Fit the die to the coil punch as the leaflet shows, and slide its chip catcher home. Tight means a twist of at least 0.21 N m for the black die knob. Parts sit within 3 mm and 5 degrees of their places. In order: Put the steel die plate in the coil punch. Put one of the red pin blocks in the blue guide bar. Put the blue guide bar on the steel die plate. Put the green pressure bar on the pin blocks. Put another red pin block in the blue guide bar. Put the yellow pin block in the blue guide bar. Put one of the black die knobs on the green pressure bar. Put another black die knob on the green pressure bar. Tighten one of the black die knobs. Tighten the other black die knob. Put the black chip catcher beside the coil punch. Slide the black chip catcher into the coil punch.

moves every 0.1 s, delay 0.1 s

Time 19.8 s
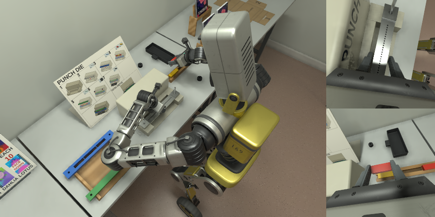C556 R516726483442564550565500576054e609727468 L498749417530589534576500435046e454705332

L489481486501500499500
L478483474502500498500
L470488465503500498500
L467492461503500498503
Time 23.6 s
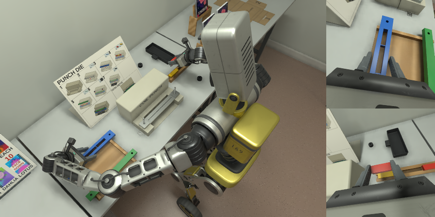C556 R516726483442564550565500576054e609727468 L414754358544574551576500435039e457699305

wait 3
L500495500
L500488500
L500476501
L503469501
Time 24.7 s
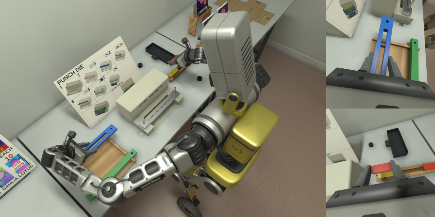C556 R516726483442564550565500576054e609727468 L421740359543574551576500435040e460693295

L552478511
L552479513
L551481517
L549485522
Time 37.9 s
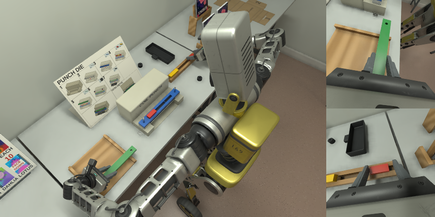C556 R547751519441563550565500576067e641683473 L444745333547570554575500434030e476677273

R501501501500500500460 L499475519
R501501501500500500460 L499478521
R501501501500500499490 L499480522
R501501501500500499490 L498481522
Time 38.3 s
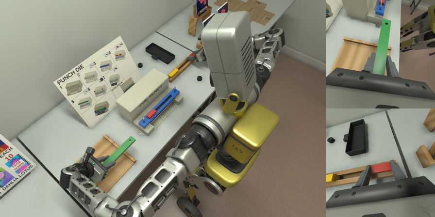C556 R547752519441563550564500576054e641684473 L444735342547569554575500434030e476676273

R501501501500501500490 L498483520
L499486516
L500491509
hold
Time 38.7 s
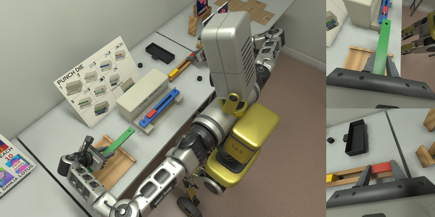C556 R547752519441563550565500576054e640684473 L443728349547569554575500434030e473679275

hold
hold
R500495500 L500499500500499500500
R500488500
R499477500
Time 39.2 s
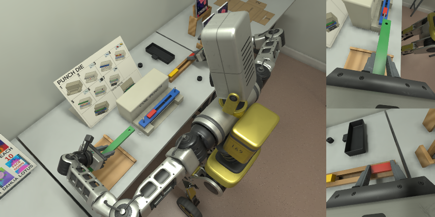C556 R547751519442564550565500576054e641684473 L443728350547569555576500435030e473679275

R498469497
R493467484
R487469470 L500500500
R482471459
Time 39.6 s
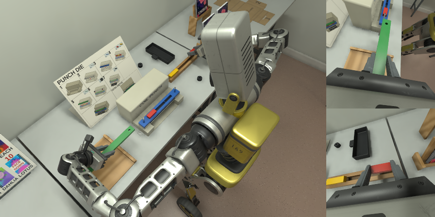C556 R546740516441564550565500576054e644682471 L443728350547569555576500435030e473679275

R480473454
R480476453500499500500
R480477453499499499500
R480477452496499497500
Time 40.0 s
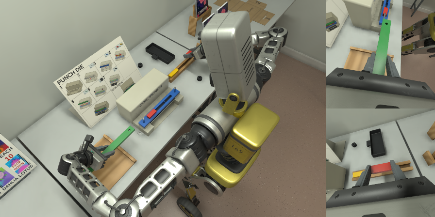C556 R537728498441563550565500576054e641681473 L443728350547569555576500435030e473679275

R481477452495499494500
R481477453495501493500
R482477453496502492500e443472513
R482477453499503494500e437468507
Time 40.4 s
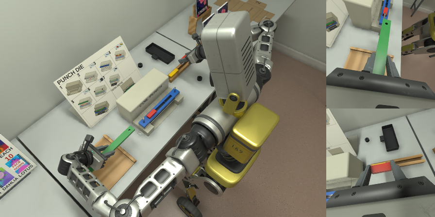C556 R529719478446570546565500576054e625675480 L443728350547569555576500435030e473679275

R481476454502504497500e435468501
R480476454503503501500e435471493
R479478453504501503500e438473487
R478490452504499505500e437481481
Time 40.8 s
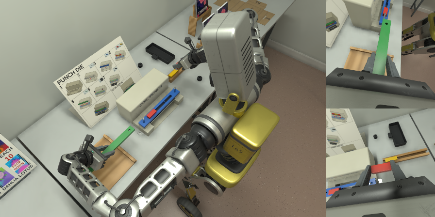C556 R520708458452573549568496573054e597661481 L443728350547569555576500435030e473679275

R479505453503499505500e437491478
R482525461502498505500e443506479
R486540470502498505500
R490549478501497504500 L500499500
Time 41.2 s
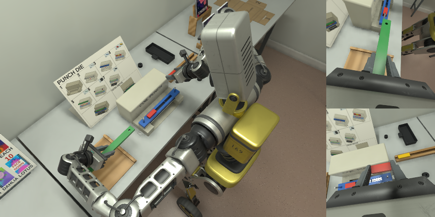C556 R511710439447567552568496573054e571657473 L443728350547569555576500435030e473679275

R492549482500497503500
R495540488499498502500
R498528493e487518492
R499516497e494508497
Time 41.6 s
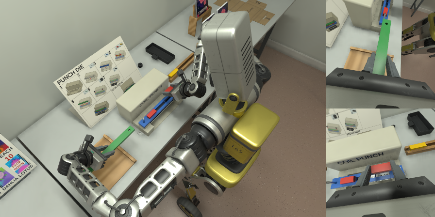C556 R507730431442563551565499576054e557670469 L443728350547569555576500435030e473679275

R500508498e497503499
hold
hold
R500500500
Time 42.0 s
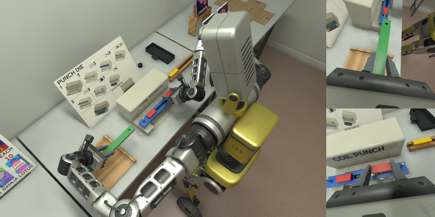C556 R507735430442564551565499576054e555673467 L443728350547569555576500435030e473679275

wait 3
R501504500501500501500
R501509499
R500511499500500501500
R500510500
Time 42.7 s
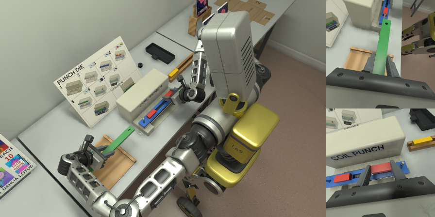C556 R507737430441563551565499576054e554674467 L443728350547569555576500435030e473679275

R500510501
R500509500
hold
R501501500
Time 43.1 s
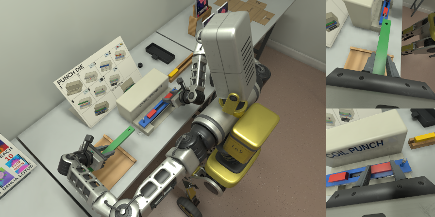C556 R507740430441563551565500576054e553677467 L443728350547569555576500435030e473679275

hold
hold
R500501500500500500513
hold
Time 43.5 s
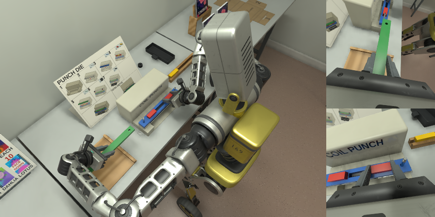C556 R507741430441562551565500576055e553677467 L443728350547569555576500435030e473679275

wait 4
R500499500
R500497500
R500488500
R500475500
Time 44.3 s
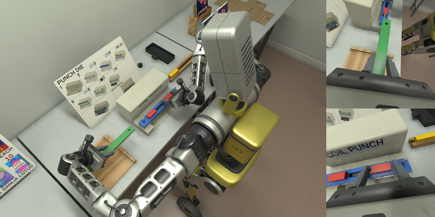C556 R507741430441562551565500576067e553677467 L443728350547569555576500435030e473679275

R505467503501498497497e512473506
R513467509502495491500
R517473512500493486500
R517481512497491484500
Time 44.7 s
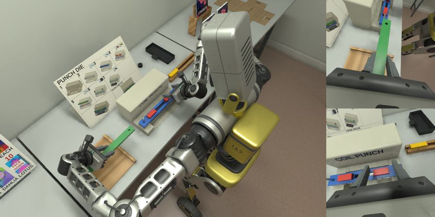C556 R509729432443565550562495578064e559667469 L443728350547569555576500435030e473679275

R515487509494488485497
R511492507491485488500
R508495506490484493500
R505497507489483498500
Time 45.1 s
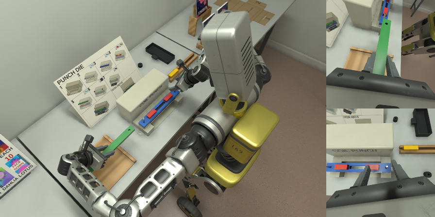C556 R515723435450578537549490587061e578661477 L443728350547569555576500435030e473679275

R503498507490482501497
R503499507491481504500e551515508
R502499508493482507500e550516505
R501499511495483511500e550519501
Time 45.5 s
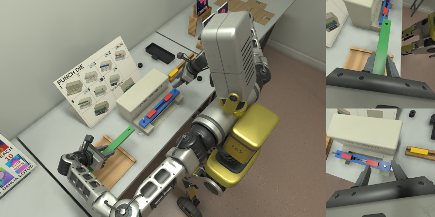C556 R517721438445583508522505598058e600666483 L443728350547569555576500435030e473679275

R499502517499483514495e547522497
R498505524504484517500e546521494
R498508529506485515496e537514492
R498511529505485509500e524505494
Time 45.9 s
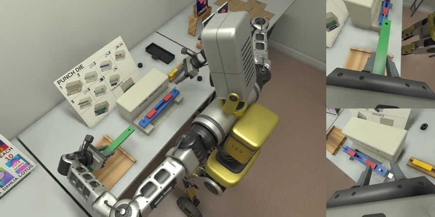C556 R517722446430570492496508600053e621675481 L443728350547569555576500435030e473679275

R497512529505485505497
R498513527504484503500
R499512524502483501500e501511501
R499511522501483500497e495514502
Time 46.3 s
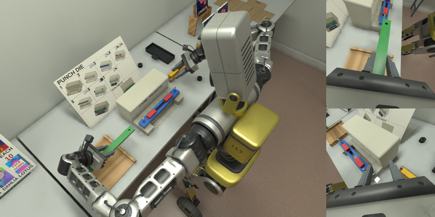C556 R517726457426565482477500597046e627677480 L443728350547569555576500435030e473678275

R500513524500481500500e489513505
R499514528500477500497e480514505
R499515530500476500500
R500516530500476500500
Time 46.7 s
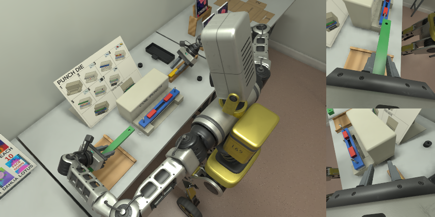C556 R517733469435565461448500585040e623683481 L443728350547569555576500435030e473679275

R500516525500481501500
R500515517500487501500
R501512510501493500500
R500507505501497500500
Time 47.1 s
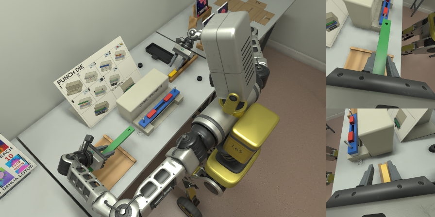C556 R517740479448564443426500567040e610688483 L443728350547569555576500435030e473679275

hold
R500501501
hold
hold
hold
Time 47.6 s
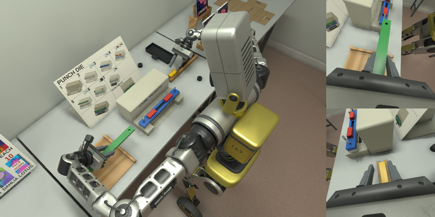C556 R517741481450565442424499565040e609689484 L443728350547569555576500435030e473679275

R500511501500499499500
R500521502
R500525501
R501521501
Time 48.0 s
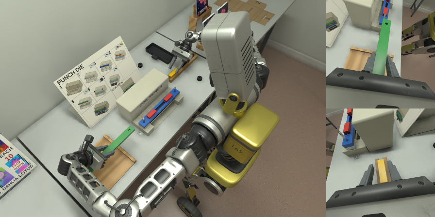C556 R517747481451565442424500565040e607691483 L443728350547569555576500435030e473679275

R500513500
R500505500
R500501500
R501501500500500500461
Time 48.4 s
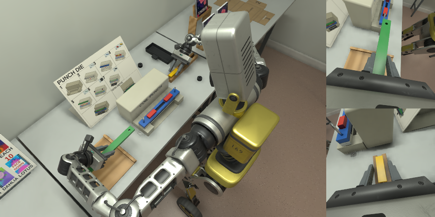C556 R517752481451565442424500565040e606694483 L443728350547569555576500435030e473679275

hold
hold
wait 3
R500494500
R500487500
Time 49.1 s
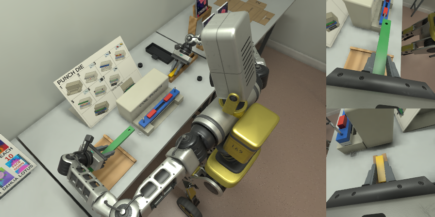C556 R517752481451565442424500565021e606694483 L443728350547569555576500435030e473679275

R500477500
R501469498e506483502
R505465487e514482501
R510464475e523484499
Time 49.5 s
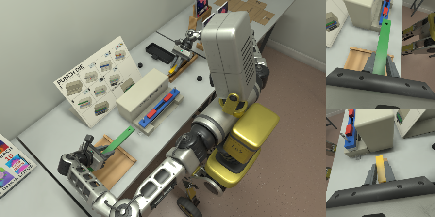C556 R517742480451565442424500565021e608690484 L443728350547569555576500435030e473679275

R514465465e528487497
R515467460e527487496
R512470456
R507475453
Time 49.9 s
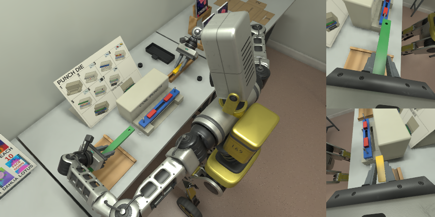C556 R522729467451565442424500565021e619683482 L443728350547569555576500435030e473679275

R497482451
R487491450
R478500452500500500500
R472507455e464494506
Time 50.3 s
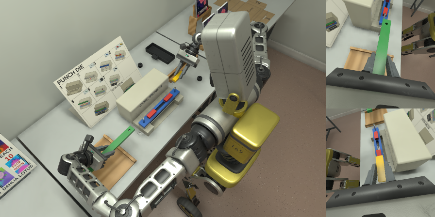C556 R519721444451565442424500565021e620681482 L443728350547569555576500435030e473679275

R468510457
R467511458
R468511459
R469512461
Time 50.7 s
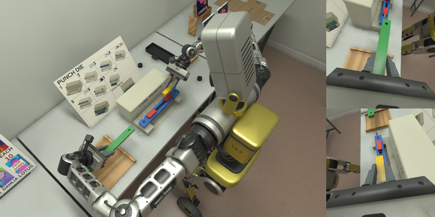C556 R506725426451565442424500565021e601679484 L443728350547569555576500435030e473679275

R476513471
R486513483
R493509493
R497505498e495498499
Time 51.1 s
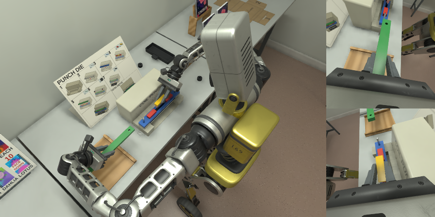C556 R497731415451565442424500565021e585679482 L443728350547569555576500435030e473679275

R498502500
R499501500
hold
hold
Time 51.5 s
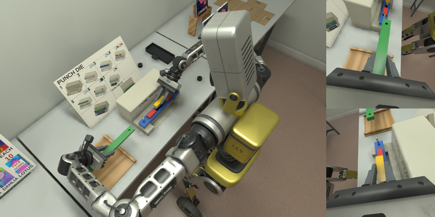C556 R496732414451565442424500565021e583678482 L443728350547569555576500435030e473678275

hold
R501506501
R501513502
R501517502
R500516501
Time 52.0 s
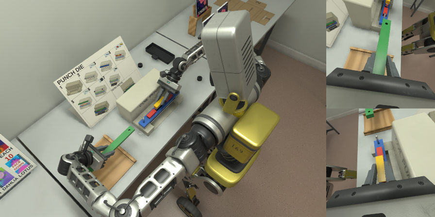C556 R496735415451565442424500565021e583680482 L443728350547569555576500435030e473678275

R501514500
R501511500
R500507500
hold
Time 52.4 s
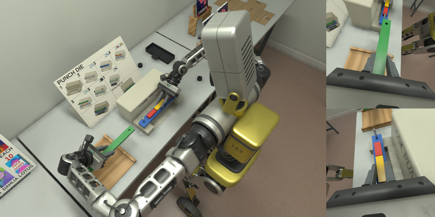C556 R496741415451565442424500565021e583683482 L443728350547569555576500435030e473678275

hold
R501501500500500500513
hold
hold
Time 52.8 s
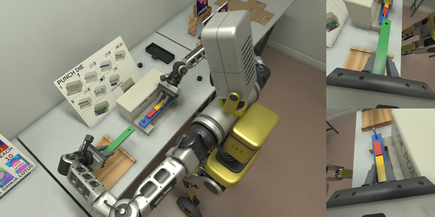C556 R496741415451565442424500565034e583684482 L443728350547569555576500435030e473678275

R500500500
L501499502
L508499510e500503499
L516499520e500504500
R500498500 L524499529
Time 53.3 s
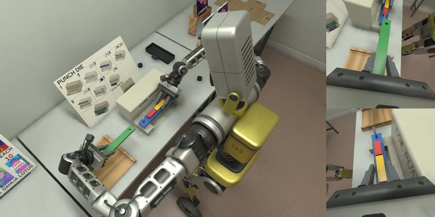C556 R496742415451565442424500565034e583684482 L444728350547569555576500435030e473679275

R500494500 L529499535
R500481500 L533500538
R500469503500501500500e505480501 L533500540
R501463513500506500500 L533499540
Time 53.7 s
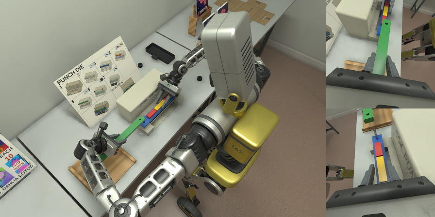C556 R496738415451565442424500565034e583683482 L457728365547570554576500435030e472680277

R503463526500510500503 L533499540
R505464536500514500500 L533499539
R505465542500516500500 L533499540
R505466543500516500500 L532499540
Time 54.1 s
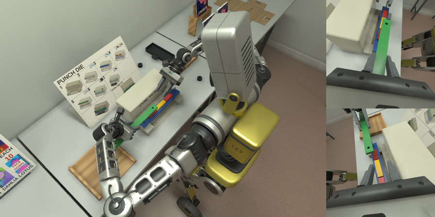C556 R498722425443565450433500575037e593672483 L471729382547570554576500435030e466686283

R504467544500517500500 L532499540e481516533
R500473548500519500500 L533500539
R495481551500520500503 L533499539
R487496551500521500500e505491498 L532500539
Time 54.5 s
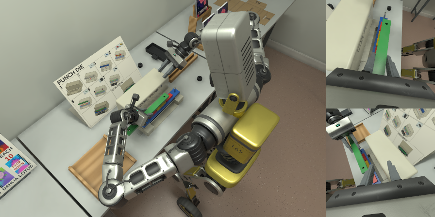C556 R500709444432565466455500589037e606667483 L486729399547570555576500435030e459694297

R480511549500521499500e493493499 L530501537
R475522545500519500500e482497500 L522505527
R473529541500517500500 L513508516
R473531538501517500500 L506506507
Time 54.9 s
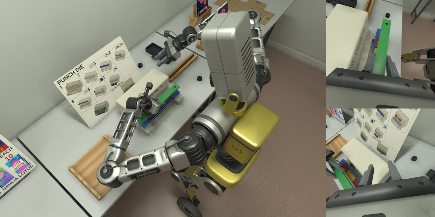C556 R494710463426565485480500598040e604664482 L498729413547569555576500435030e454700315

R473532538501517500503 L502504503
R473532538500517500500
R473532538500517500500 L500500500
R473532537500516500500e465516495
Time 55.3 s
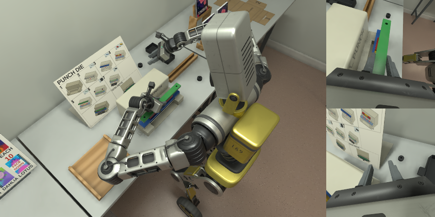C556 R481724482425566506508500600043e592668482 L500732416547569555576500435030e454702317

R473532537501516500500
R474532537501517500500 L500499500
R476531535500516500503
R482527525500511500500
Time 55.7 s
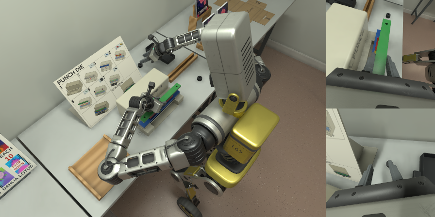C556 R471738499428566524532500595043e577676480 L500732416547569555576500435030e454702317

R489521514500507500500
R495513506
R498507502501501500500
R499503501
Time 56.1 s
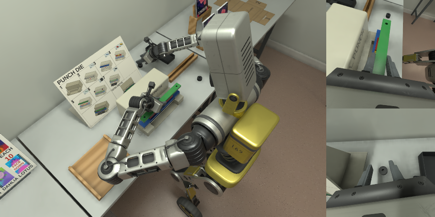C556 R465747506432566532543500590046e569684477 L500732416547569555576500435030e454702317

hold
hold
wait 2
L497499502
L494499505501500499500
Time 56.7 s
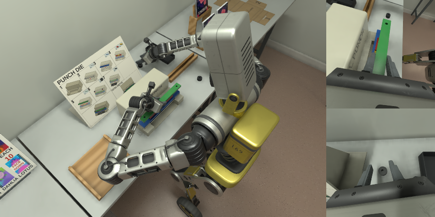C556 R465748507432566533543500590046e568684477 L500732416547569555576500435030e454702317

L495500504
L497502502
R500500500 L499504500
L500506500
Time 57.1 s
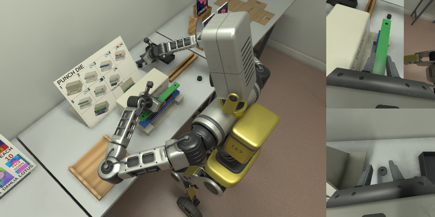C556 R465748507432566533543500590046e568684477 L499732417548568555576500435030e454702318

L500508500
L500509500
L500509500
L500508500
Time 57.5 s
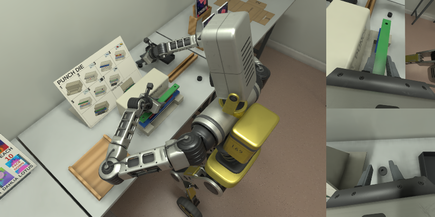C556 R465748507432566533543500590046e568684477 L499736418548568555576500435030e454704318

hold
L500501499
hold
hold
R500510500500501500500 L500503500
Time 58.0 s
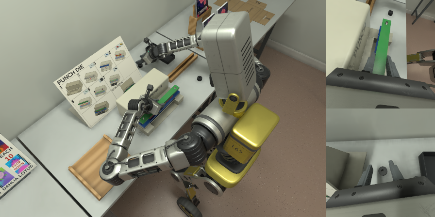C556 R465748507432566533543500590046e568684477 L499738417548568555576500435030e455705317

R499520500 L500505500
R499525500e493513495 L500504500
R499521500 L500501500500501500510
R500514500
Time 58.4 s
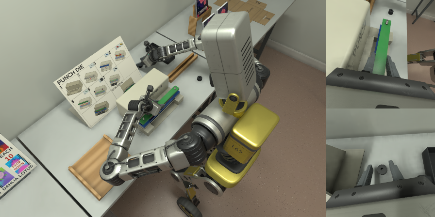C556 R465754507432566533544500590046e566688475 L499739417547569555576500435030e455705317

R500506500
hold
hold
R500500500500500500460
